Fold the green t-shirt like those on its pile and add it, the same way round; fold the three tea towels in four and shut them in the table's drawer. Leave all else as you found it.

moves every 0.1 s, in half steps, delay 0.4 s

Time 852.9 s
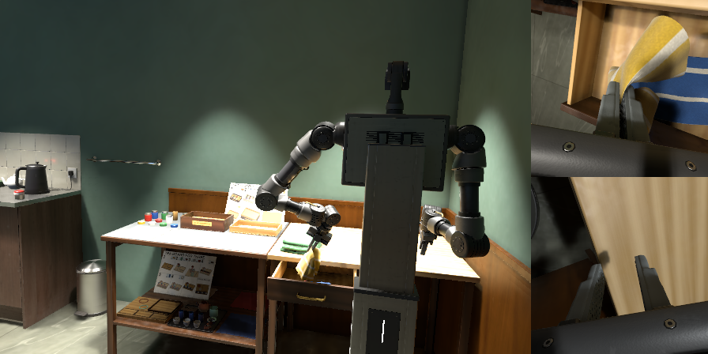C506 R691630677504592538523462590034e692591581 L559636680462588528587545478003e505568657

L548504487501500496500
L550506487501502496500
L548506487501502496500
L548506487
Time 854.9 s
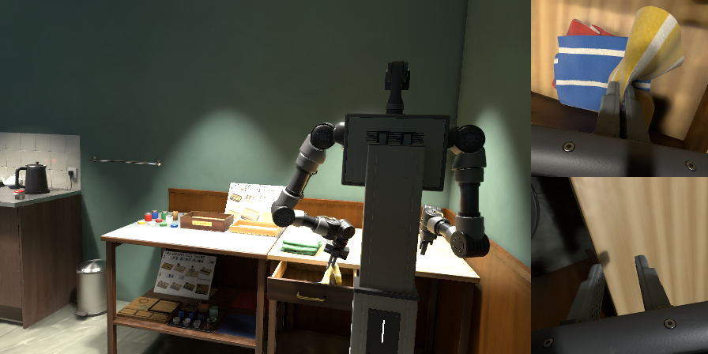C506 R692630677504592538523462590034e692591581 L581655674477595521593527476003e523582645

L464524512497500482500
L461524510497500480500e575512414
L461524510495500481500e580512442
L461522508495500481500
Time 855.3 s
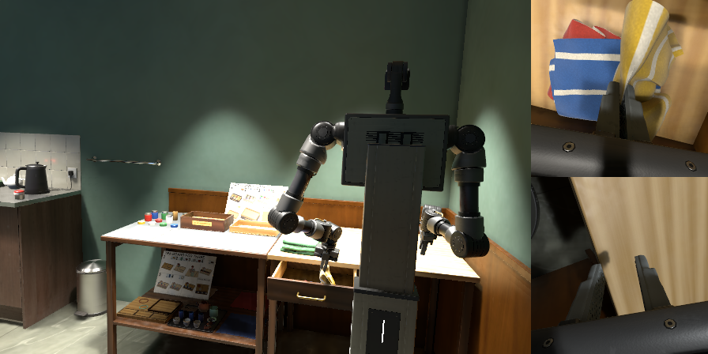C506 R691630677504592538523462590034e692591581 L573661676490598518596514475003e522584621

L461520508494498479500
L461520508494498477500
L465520507494500477500
L467518509494500477500
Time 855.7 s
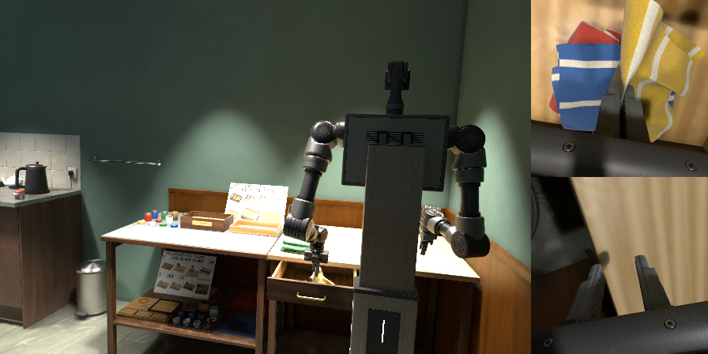C506 R692630677504592538523462590034e692591581 L566666678504599515597500474003e536586603

L473514507494500477500
L479510506495500481500
L486508504495500487500
L492504502496500493500
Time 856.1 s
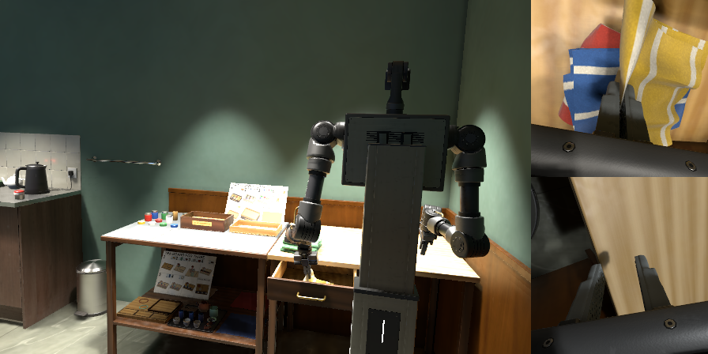C506 R692630677504592538523462590034e692591581 L558670680519597511596484475003e545589606

L498500501
hold
hold
hold
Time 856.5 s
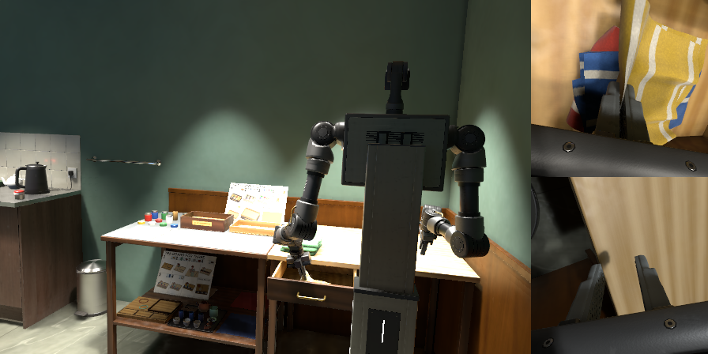C506 R691630677504592538523462590034e692591581 L554672681531595508593472477003e541589614

L498504501500500494500
L496508501498500486500
L492508502498500484500
L492508502498500484500
L494510502498500484500
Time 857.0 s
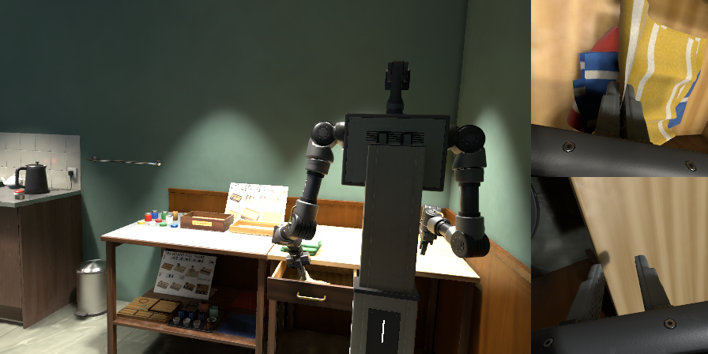C506 R692630677504592538523462590034e692591581 L554672681532595507593471477003e541589615

L494506502498500484510
L496502501499500490505
L496498501501500496505
L498496501
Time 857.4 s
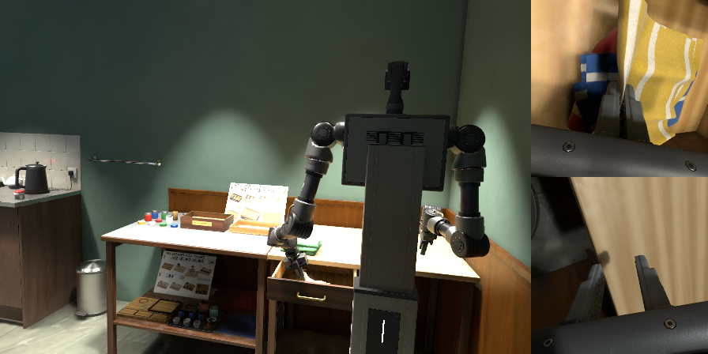C506 R691630677504592538523462590034e692591581 L553674681541591506589461477003e537589620

L499494498500500500504
L499494498
L500496500500500500516
L498496501
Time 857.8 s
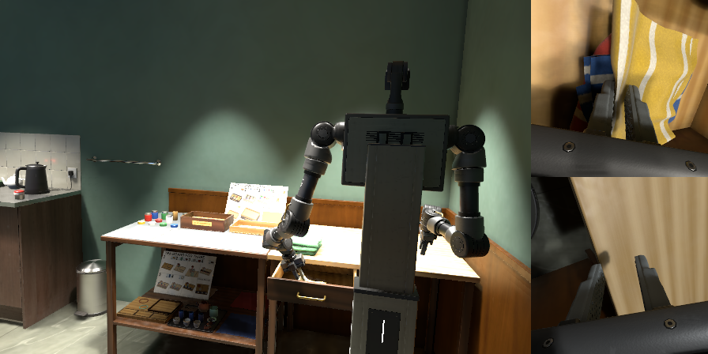C506 R691630677504592538523462590034e692591581 L552675682548588506586454477012e535588624

L498494501500500500511
L492486500501500502500
L487480497501500504500
L485476498e482496488
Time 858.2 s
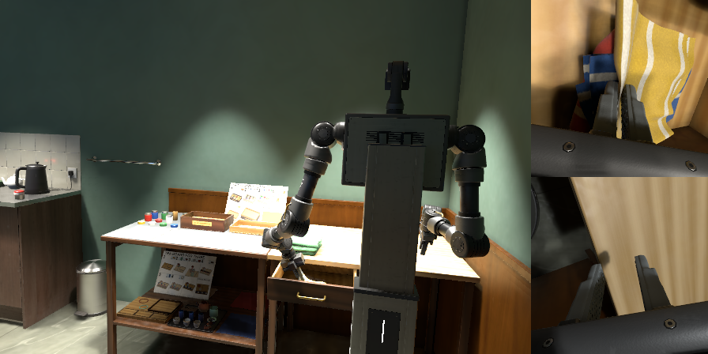C506 R692630677504592538523462590034e692591581 L552673681548588506586454477013e534588623

L485476498499500502505e477494490
L485476500501500502500e475492492
L487476499501500502500e479492491
L491484498e486494495
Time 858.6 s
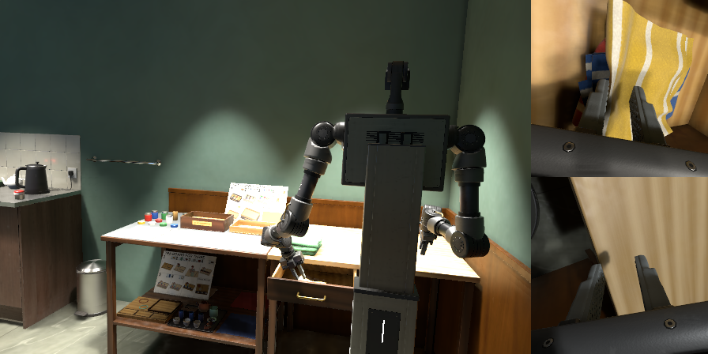C506 R692630677504592538523462590034e692591581 L550671681547588506587456477024e534588622

Le494498500
hold
hold
L494500500502502508504
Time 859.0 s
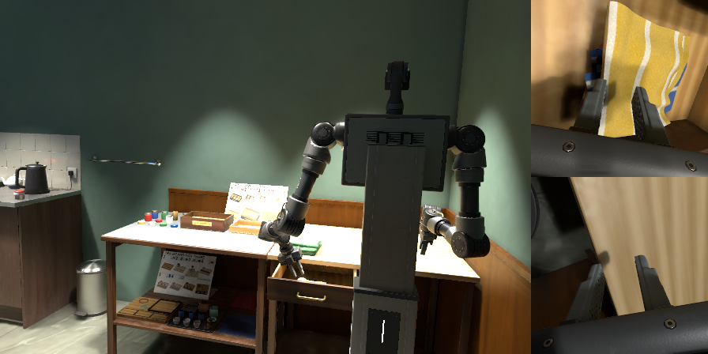C506 R692630677504592538523462590034e693591581 L547666681545589507588457477029e529587620

L487496497504504515513e493494475
L484492494509504525500e486490460
L481486491510504530523e482486449
L484480488512504530500
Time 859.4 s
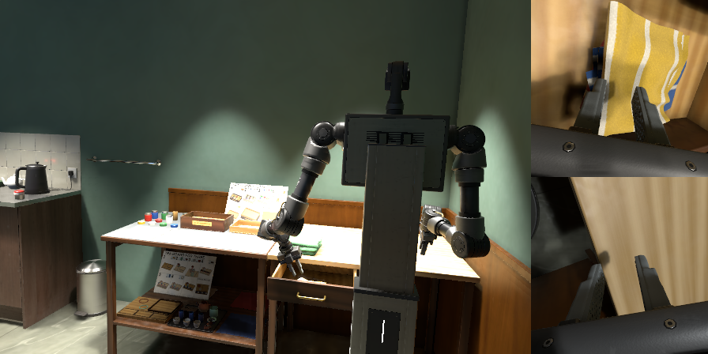C506 R692630677504592538523462590034e693591581 L547665681545589507588458477029e528586620

L490472486514506531513
L505466480514504529500
L515460471513502528511
L524458465512500522500
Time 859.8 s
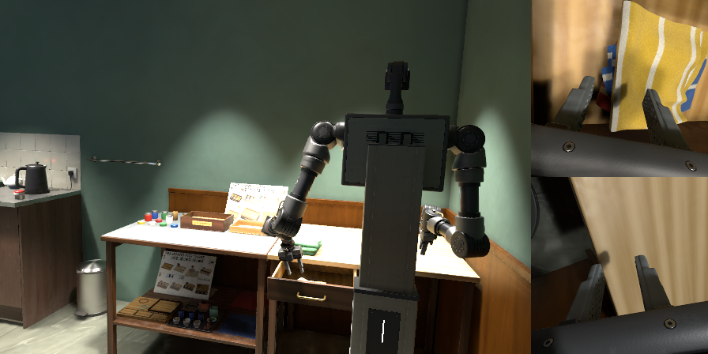C506 R691630677504592538523462590034e693591581 L543663680528595511593476472053e526585613

L531458461510500516510
L534462458507498511500
L536466455506494507508
L535470454503492503500
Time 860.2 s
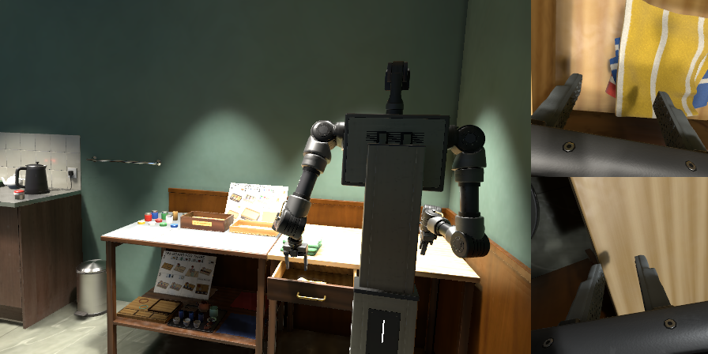C506 R691630677504592538523462590034e692591581 L544657676511598519595496469077e529583599

L535470452502492499504
L527476460
L518484473500496500500
L509492487
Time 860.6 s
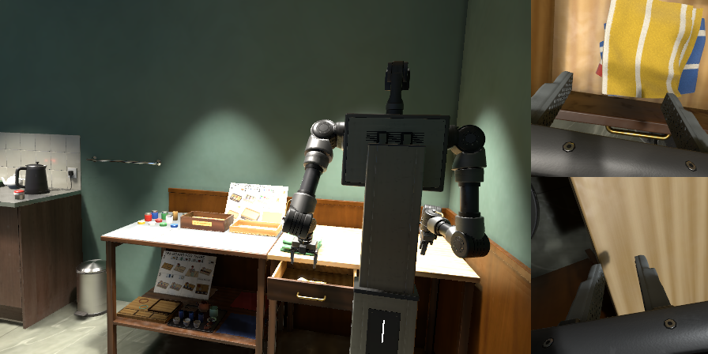C506 R691630677504592538523462590034e692591581 L551648666501597524596506471095e534578583

hold
hold
hold
hold
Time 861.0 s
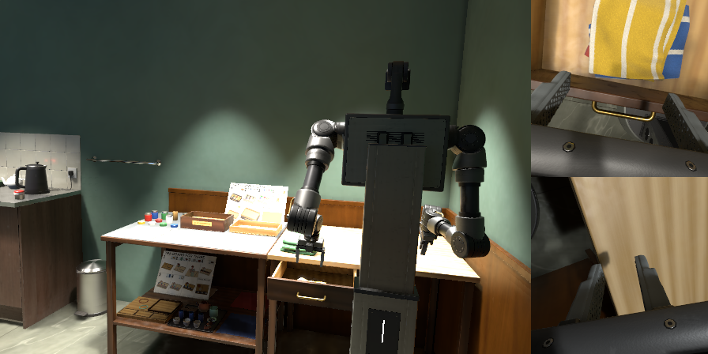C506 R692630677504592538523462590034e692591581 L557644658501597524597506475099e537572573

hold
L498502494504508501496
L498502486507516502492
L496504476509524504500
L497504474512528505492
L496504470514530507500
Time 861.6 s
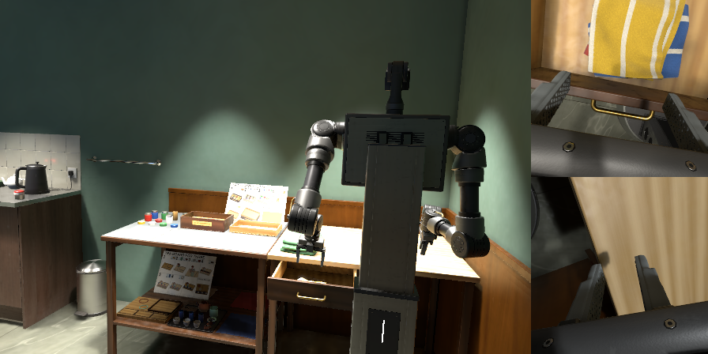C506 R692630677504592538523462590034e692591581 L557644658501597524597506475099e537572572

L498504469514532507492
L498504469514532505500
L496506470514532505492
L496506470514532505500
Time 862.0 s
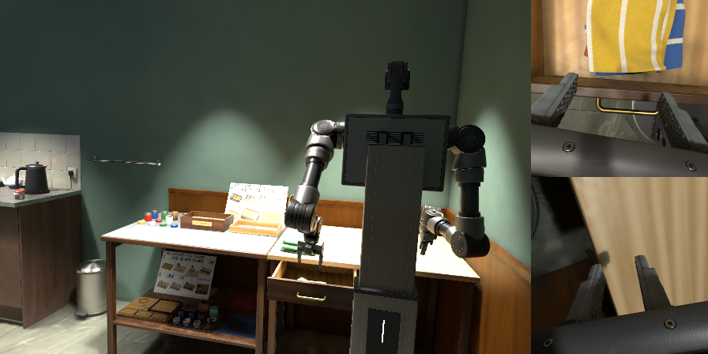C506 R691630677504592538523462590034e692591581 L556644655503595530591510461084e535567567

L499506471514532507495
L499508471515532509500
L497512474515530511495
L498518478516528512500
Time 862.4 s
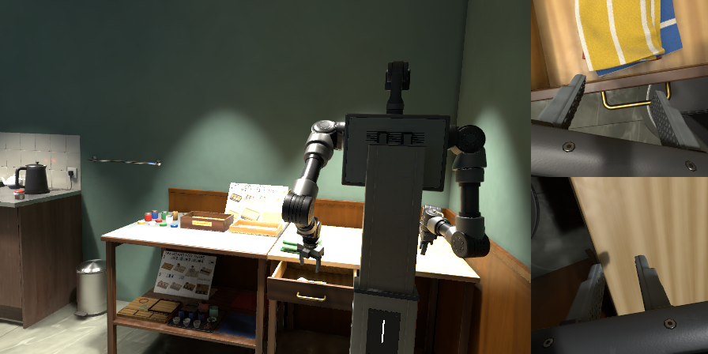C506 R692630677504592538523462590034e692591581 L555645648507592538580518443068e531560561

L499520480516528514495
L499520480518528514500
L499522480518526514495
L501522479516526514500
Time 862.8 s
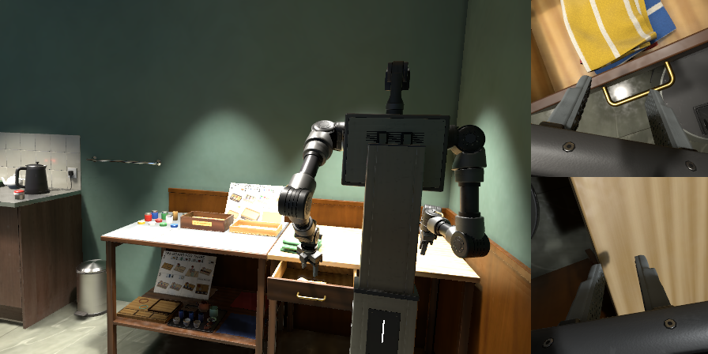C506 R692630677504592538523462590034e692591581 L555647643511588546564529429058e528554557

L501522479517526516495
L499522480517528516500
L499522480516526514496
L499524482516526514500
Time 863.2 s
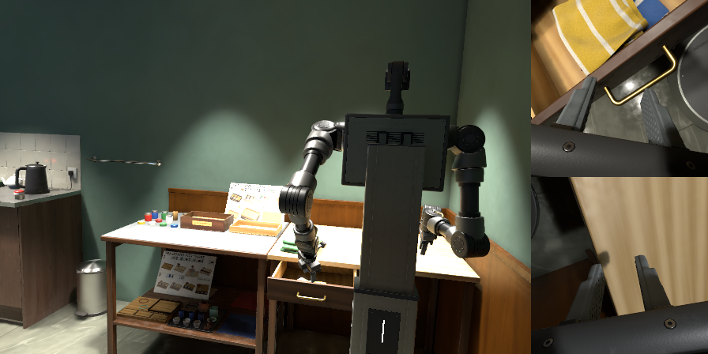C506 R692630677504592538523462590034e692591581 L555652638512583554545544422048e529552555

L502526483519526516495
L504534491519524518500
L504542499519522518496
L505546503520522520500
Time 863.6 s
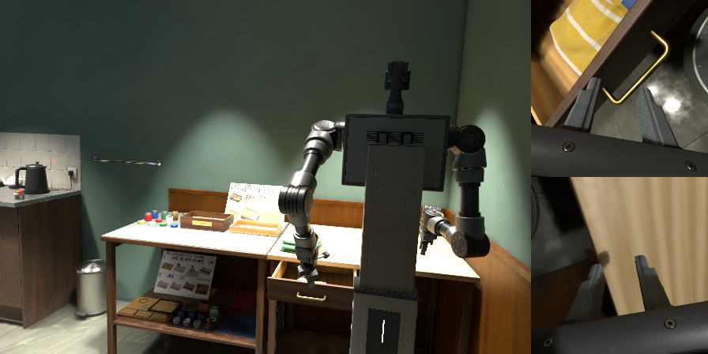C506 R692630677504592538523462590034e692591581 L555656635514578560527556421039e529553556

L505544505518520520500
L505536503515516517500
L503526503511512512500
hold
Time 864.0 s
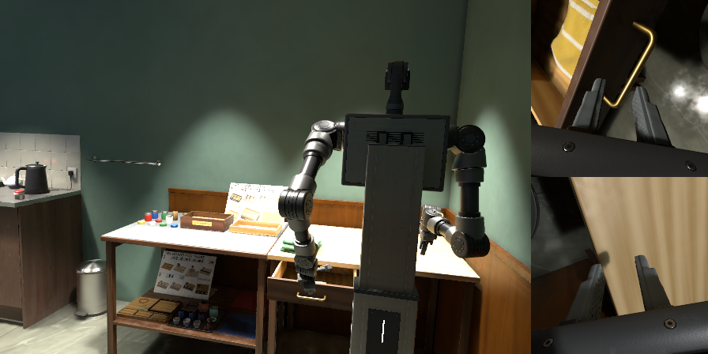C506 R691630677504592538523462590034e692591581 L555663632517571569503569428030e530557559

L500504500501502502497
L499500498500500500497
L500500500
hold
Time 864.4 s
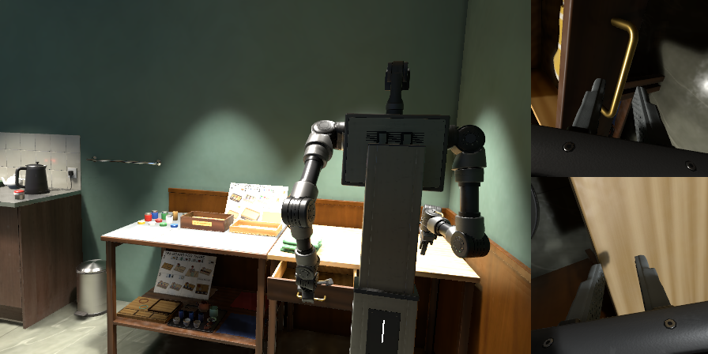C506 R692630677504592538523462590034e692591581 L556671633518565574486576437030e533564565

hold
hold
L504514515
L508528529
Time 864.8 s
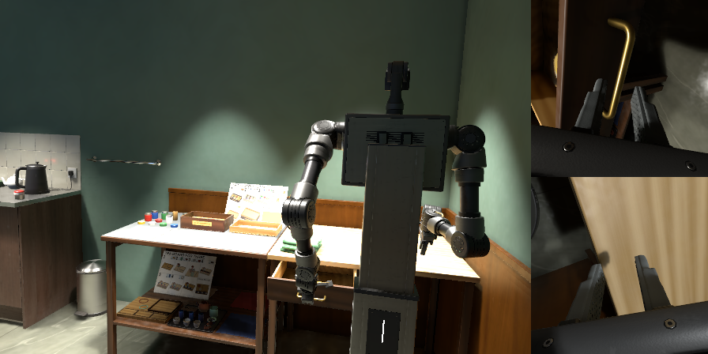C506 R692630677504592538523462590034e692591581 L556671633518564575485577438027e533564565

L510534539498498501500
L509532533
L506520521
hold
hold
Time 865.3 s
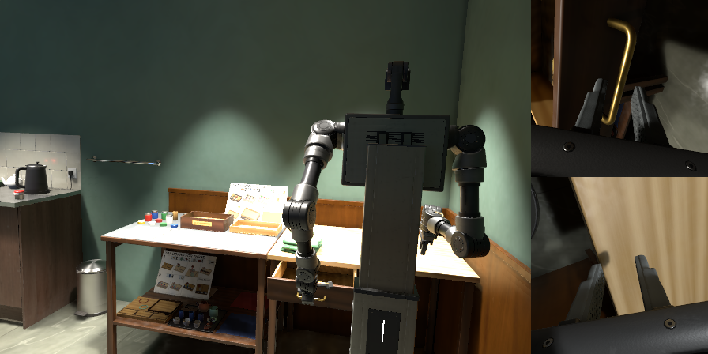C506 R692630677504592538523462590034e692591581 L557674636518564575485577438027e534567568

L499500498500500500491
L500500500
hold
L500500500500500500492
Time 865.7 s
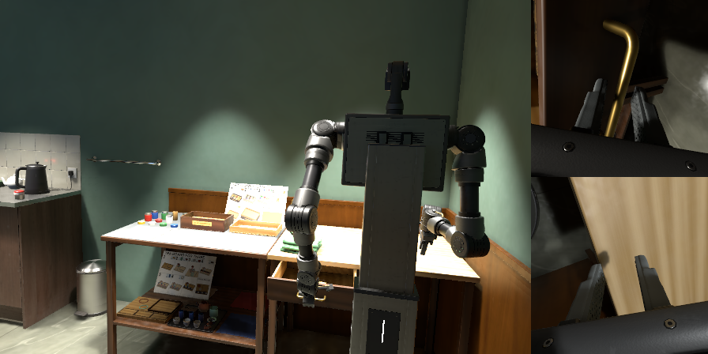C506 R692630677504592538523462590034e692591581 L558678641517565574485576437027e536571572

L500500500
L499502498500500500495
hold
hold
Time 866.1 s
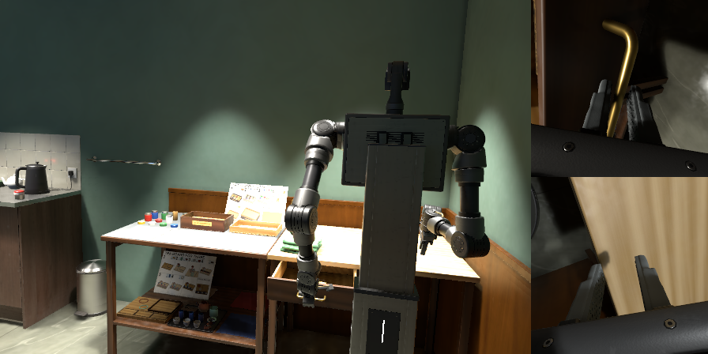C506 R692630677504592538523462590034e692591581 L558678640517565574485576437018e536571572

hold
hold
hold
hold
hold
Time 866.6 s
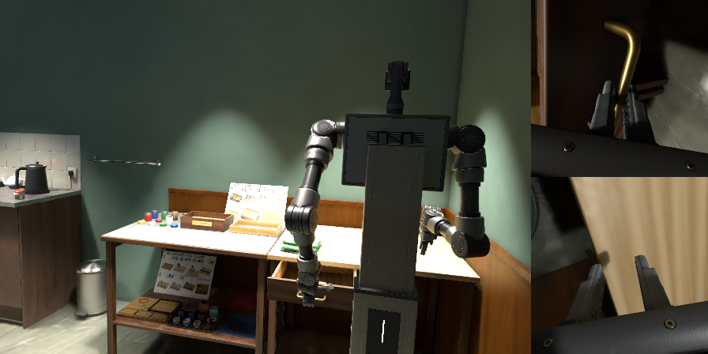C506 R692630677504592538523462590034e692591581 L558678641517564575486577437010e536572572

hold
L500502500
L502502506
L504502515
L507502525
L507502535
L509502541
L510502547
L511502551
L512502555
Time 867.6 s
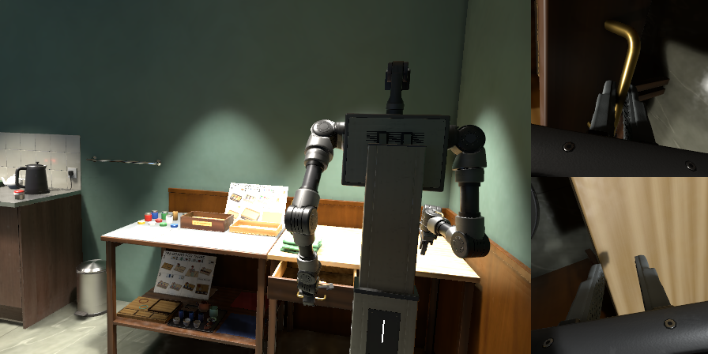C506 R691630676504592538523462590034e692591581 L559678643517564574486576437010e536572573

L512502555
L514502552
L514502554
L514502554
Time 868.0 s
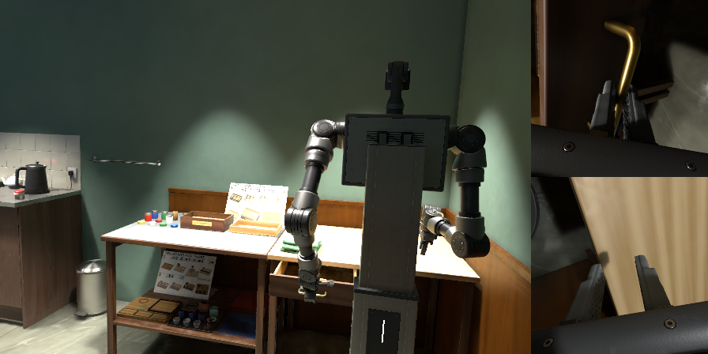C506 R692630676504592538523462590034e692591581 L561678652517565574486576437010e536575576

L514502554
L514502552
L514502552
L514502554
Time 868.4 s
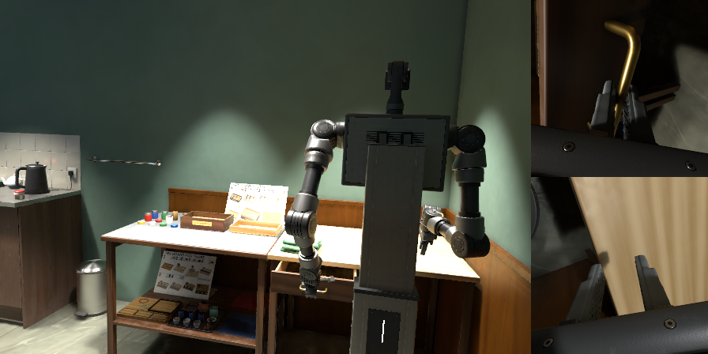C506 R691630677504592538523462590034e692591581 L563678663517565574486576437010e537578581

L514502554
L514502554
L514502552
L513502550
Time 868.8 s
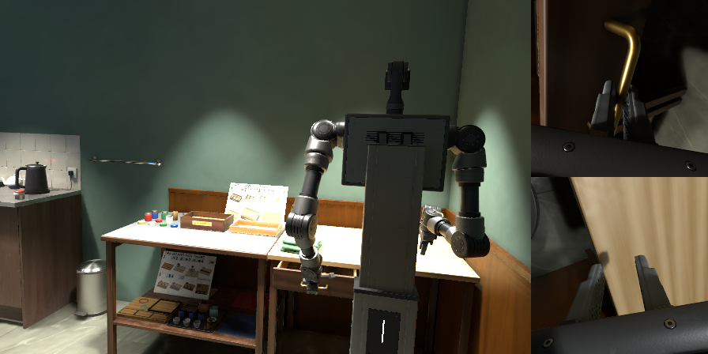C506 R691630677504592538523462590034e692591581 L565678672517565574486576437010e538581587

L512502546
L510502539
L511502532
L509502527
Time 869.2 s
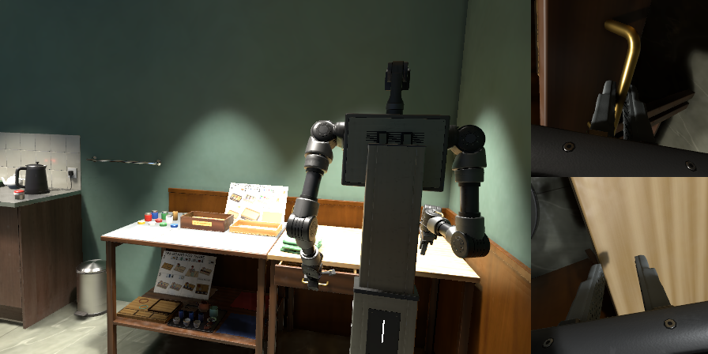C506 R691630677504592538523462590034e692591581 L568678683517565574486576437010e539584594

L508502523
L506502517
hold
hold
